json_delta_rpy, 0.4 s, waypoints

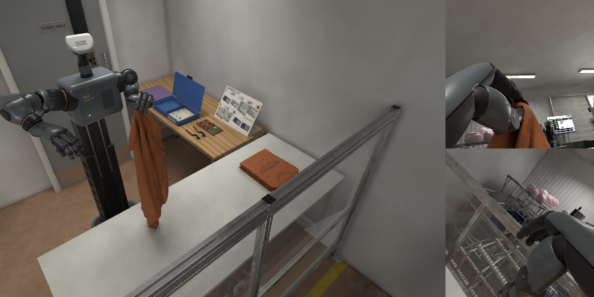R 660 -390 1552, 39 14 -91, 87 28 41, 83, tips 17 -3 124, 28 96 125, 6 97 124, -17 97 121. L 597 -59 1560, 63 -76 -17, -37 -9 -93, 0, tips 17 -44 121, 24 -57 126, 6 -53 125, -13 -48 121. Base. Camera 1585 -662 2195, -51 61 -60, 75 66 2

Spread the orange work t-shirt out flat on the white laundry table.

{"right": {"position": {"x": -2.6, "y": -7.5, "z": -4.2}, "rotation": {"roll": -0.2, "pitch": -0.2, "yaw": 1.8}, "thumb": {"thumb_x": 0.1, "thumb_y": 0.1, "thumb_z": 0.0}, "index": {"index_x": 0.1, "index_y": 0.2, "index_z": 0.0}, "middle": {"middle_x": 0.0, "middle_y": 0.1, "middle_z": 0.0}, "ring": {"ring_x": -0.1, "ring_y": 0.2, "ring_z": 0.0}}, "left": {"position": {"x": 0.1, "y": 0.5, "z": 0.1}, "rotation": {"roll": -0.1, "pitch": 0.0, "yaw": 0.0}, "thumb": {"thumb_x": 4.7, "thumb_y": -25.3, "thumb_z": -13.5}, "index": {"index_x": -2.0, "index_y": 23.7, "index_z": -11.0}, "middle": {"middle_x": 0.0, "middle_y": 10.0, "middle_z": -5.4}, "ring": {"ring_x": -0.1, "ring_y": 0.2, "ring_z": -0.1}}}
